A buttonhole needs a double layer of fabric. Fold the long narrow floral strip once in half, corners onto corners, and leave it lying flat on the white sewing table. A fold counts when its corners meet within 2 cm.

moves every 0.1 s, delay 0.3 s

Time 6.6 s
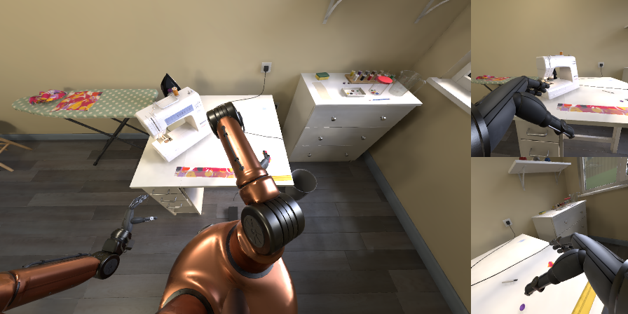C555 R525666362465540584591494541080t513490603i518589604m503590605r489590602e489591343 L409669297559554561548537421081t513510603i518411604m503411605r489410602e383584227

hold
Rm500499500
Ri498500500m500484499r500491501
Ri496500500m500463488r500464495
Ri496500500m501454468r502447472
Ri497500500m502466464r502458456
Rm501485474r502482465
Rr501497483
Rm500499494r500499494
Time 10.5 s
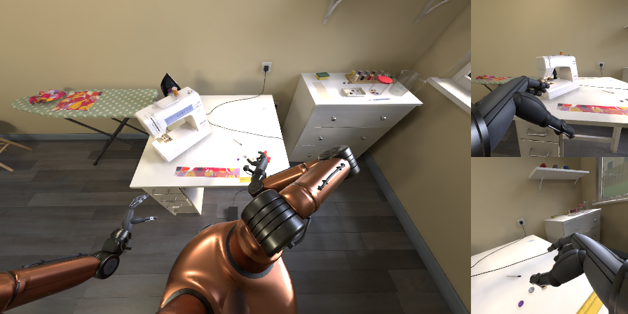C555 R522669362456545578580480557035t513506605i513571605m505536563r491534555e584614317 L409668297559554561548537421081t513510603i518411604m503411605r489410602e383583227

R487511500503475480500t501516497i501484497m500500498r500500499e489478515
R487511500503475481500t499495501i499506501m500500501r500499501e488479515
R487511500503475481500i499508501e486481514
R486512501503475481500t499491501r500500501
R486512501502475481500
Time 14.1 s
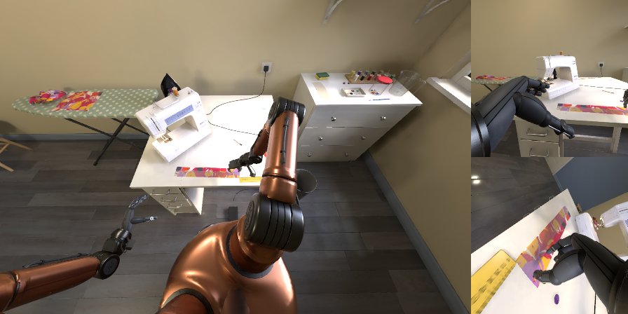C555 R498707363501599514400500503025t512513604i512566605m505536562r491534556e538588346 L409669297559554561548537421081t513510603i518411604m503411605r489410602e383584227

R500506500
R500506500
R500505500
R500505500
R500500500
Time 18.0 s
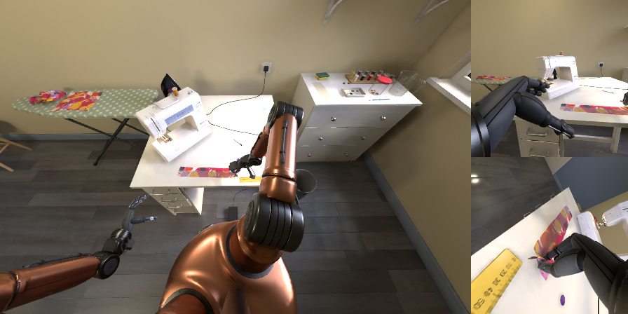C555 R498711363500599514400500504000t512530605i514543606m505536562r491534556e539591347 L409669297559554561548537421081t513510603i518411604m503411605r489410602e383584228

hold
Rm501500497r500500498
Rm501500497r500500498
Rt501510498i501491497r500500498
Rm500500497r500500498
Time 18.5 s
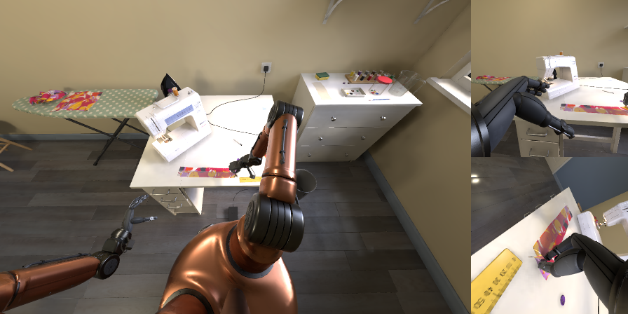C555 R498711363501599514400500504000t513530605i515542605m505536560r491534553e538591347 L409669297559554561548537421081t513510603i518411604m503411605r489410602e383584228

Rr500500498
Rt501509497m500500498r500501498
R500503500m500501498
Rr500501499
Rt501508498i500492497
Rt501507498i500493497m500500501
R500502500t500506498i500494498m500500502r500500501
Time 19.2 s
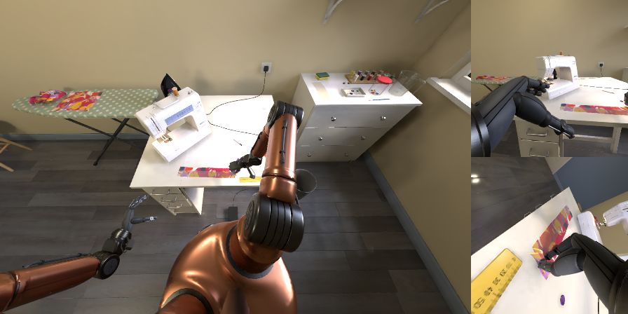C555 R498711363501599514400500504000t513531605i515542605m506537554r491535549e538591347 L409669297559554561548537421081t513510603i518411604m503411605r489410602e383584228

R500501500
R500498500m500500502r500500502
R500495500t501505499
R498490500i501495498m500499502
R494484500r500499501
R490481500
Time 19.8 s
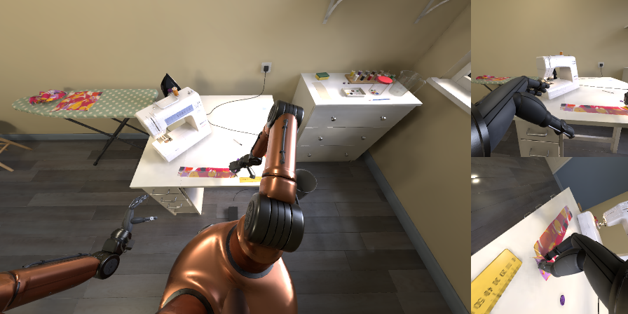C555 R498710363501599514400500504000t512530605i514542605m506537556r491535550e539591347 L409669297559554561548537421081t513510603i518411604m503411605r489410602e383584227

R488479500t501507498i501495498
R490483500r500500501
R495492500m500500501
hold
hold
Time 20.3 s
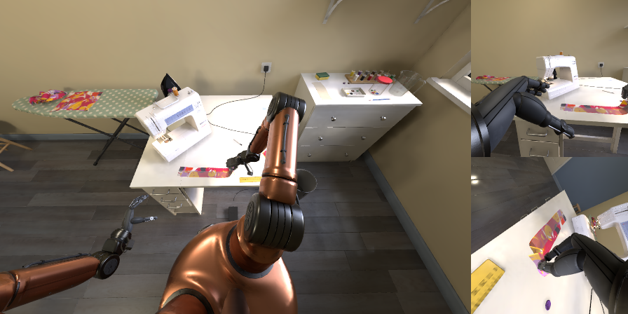C555 R494701363500599514400500504000t512529605i515541605m506536558r491534551e537583346 L409669297559554561548537421081t513510603i518411604m503411605r489410602e383584227

hold
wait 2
R494491500501500500500
R487481500502500500500
R479474500503500500500
R472471500504500500500
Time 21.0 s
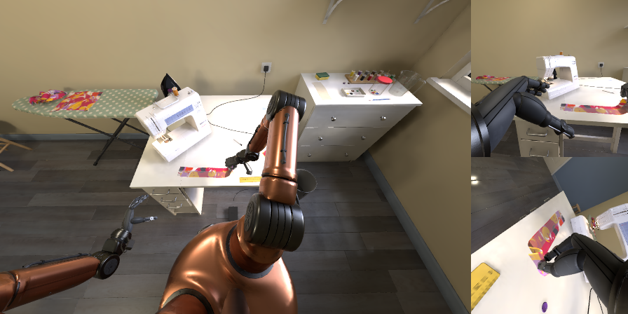C555 R493700363501599514400500504000t512529605i515540605m506536559r491534552e536582346 L409669297559554561548537421081t513510603i518411604m503411605r489410602e383584227

R465472500505500499500
R459477501505500499500
R454486501505500500500
R451497500505500500500
R451507500505500500500
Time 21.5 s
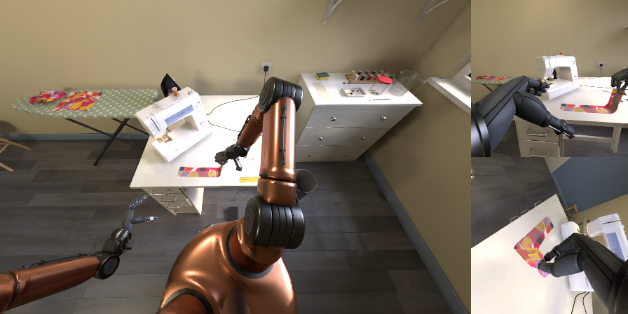C555 R478686364501598521400500504000t512529605i515540605m506536559r491534552e529571343 L409669297559554561548537421081t513510603i518411604m503411605r489410602e383584227

R453515501505501500500
R455521501505501500500
R456524501505500499500
R458526500505500499500
R459528500505500500500
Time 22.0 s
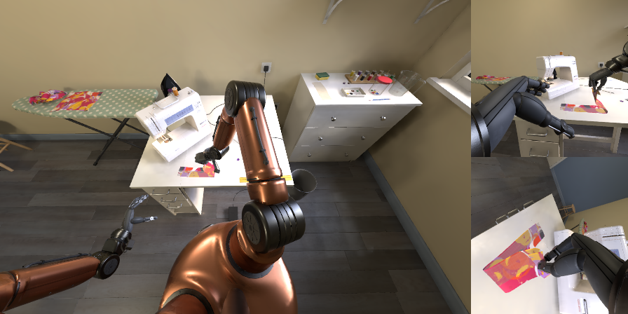C555 R452689365501596530400500505000t512529605i515540605m506536559r491534552e505571343 L409669297559554561548537421081t513510603i518411604m503411605r489410602e383584227

R465526500505501500500
R470524500504501500500
R476518500503500500500
R482514500503500500500
R487509500
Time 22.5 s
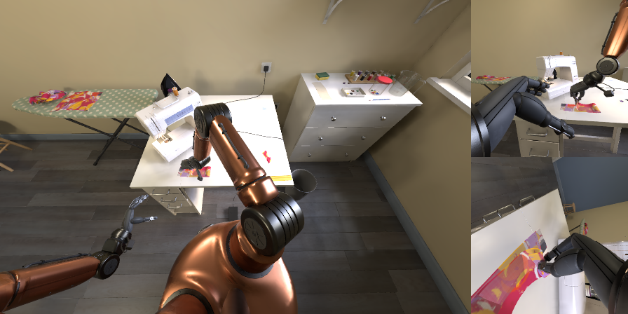C555 R431703365502593538400500505000t512529605i515540605m506536559r491534552e481586338 L409669297559554561548537421081t513510603i518411604m503411605r489410602e383584227

R490506500
R494503500
hold
hold
hold
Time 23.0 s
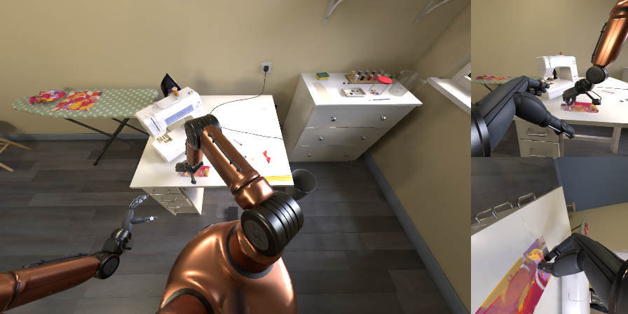C555 R422709366502591541400500505000t512529605i515540605m506536559r491534552e473595335 L409669297559554561548537421081t513510603i518411604m503411605r489410602e383584227

R502499497
R503499494
R502499495503500501500t501501499i499504501m500500501r500500501
R501499498507500503500t501490500i498519502m500500502r500500502
R501500499508500503500t501482500i498524502m500500503r500499503
R500500498508500503500i499523500
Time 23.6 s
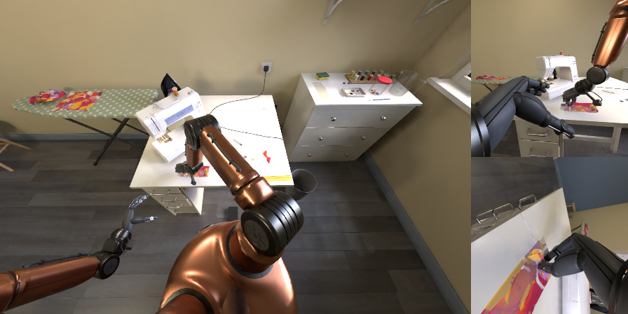C555 R423709364502591541400500505000t512529605i515540605m506536559r491534552e472595334 L409669297559554561548537421081t513510603i518411604m503411605r489410602e383584227

R498500499508500503500t500489499i499514498
R495501500507500502500i500507499
R485501500504501501500
R474500501i500501500
R467500501501500500500
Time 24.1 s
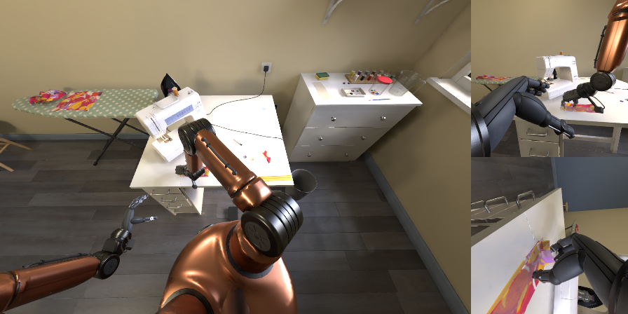C555 R422709364497584554400494504028t513511605i513567606m506536562r491533555e468596331 L409669297559554561548537421081t513510603i518411604m503411605r489410602e383584227

R468498501
R475490499
R484481496
R495469489
R504461481
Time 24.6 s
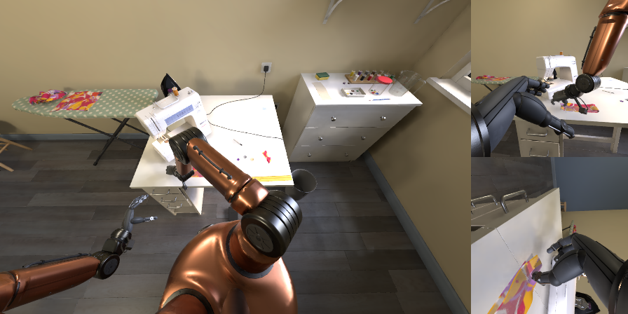C555 R408708365497583556400493505030t513510604i513569605m506536562r491533555e462601325 L409669297559554561548537421081t513510603i518411604m503411605r489410602e383584227

R512461475
R517467472
R516476476
R512485482
R507493490
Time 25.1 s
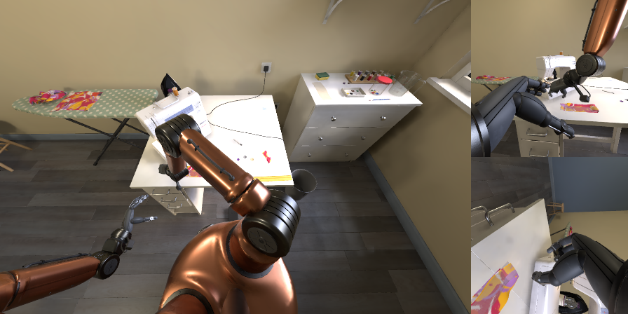C555 R409691356497583556400493505030t513510604i513569605m506536562r491533555e460584321 L409669297559554561548537421081t513510603i518411604m503411605r489410602e383584228

hold
hold
hold
hold
hold
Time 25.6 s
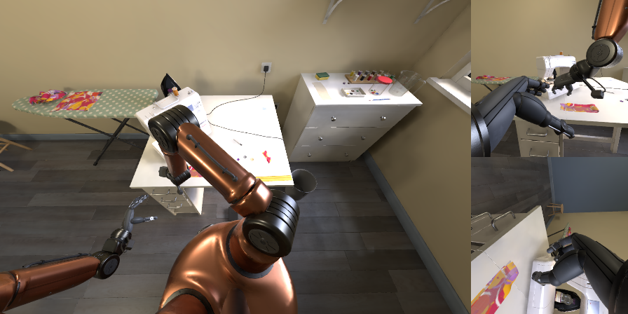C555 R413685349497583556400493505030t513510604i513569605m506536562r491533555e461575318 L409669297559554561548537421081t513510603i518411604m503411605r489410602e383584227

hold
hold
hold
hold
hold
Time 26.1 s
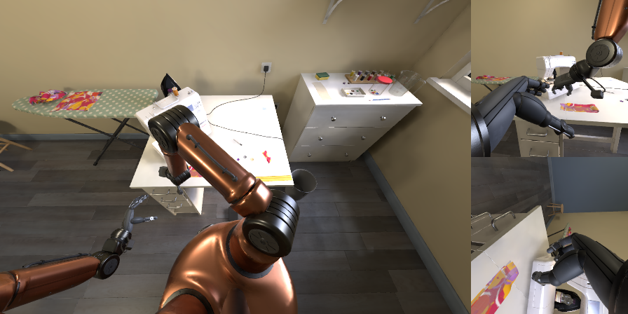C555 R413685349497583556400493505030t513510604i513569605m506536562r491533555e461575318 L409669297559554561548537421081t513510603i518411604m503411605r489410602e383584227

hold
hold
hold
hold
hold
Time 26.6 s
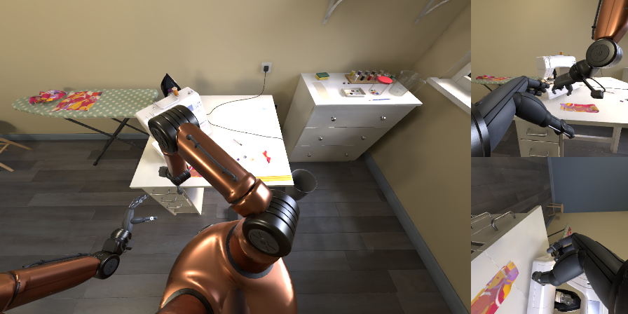C555 R413685349497583556400493505030t513510604i513569605m506536562r491533555e461575318 L409669297559554561548537421081t513510603i518411604m503411605r489410602e383584227

done
